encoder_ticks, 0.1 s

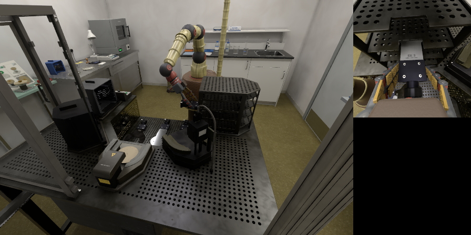R joints -8 16 58 45 39 74 -116, 647 258 369, -20 59 -79, 95 31 -1, 78. Torso joints 251. Base. Camera 1482 683 882, -69 -46 -55, -54 84 -4
1958,2236,2704,2558,2496,2885,730,78,251,0,0,2048

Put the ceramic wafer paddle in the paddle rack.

1931,2228,2709,2566,2513,2871,742,55,251,0,0,2048
